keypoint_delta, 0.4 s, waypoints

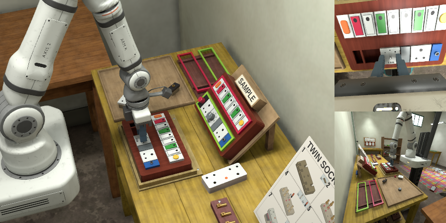R -143 1151 1236, 0 100 0, 29 0 -96, 25. Base. Camera 1225, -4 65 76, 100 6 0

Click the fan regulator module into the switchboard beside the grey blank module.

R500520499500499501500499501 B500500500
